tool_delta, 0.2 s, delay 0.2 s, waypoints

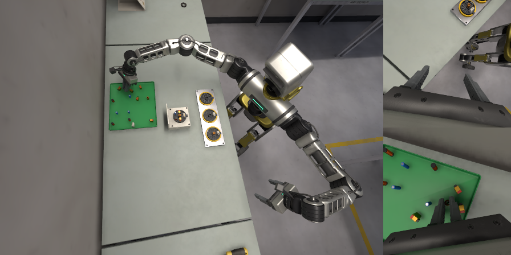R -292 920 568, -32 91 -27, -65 0 76, 12. L 404 776 12, -27 91 32, 77 0 64, 84. Base. Camera 953, 10 93 34, 99 -10 0

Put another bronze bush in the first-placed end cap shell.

R521479433505500489489 L500500500499500501500 B500500500
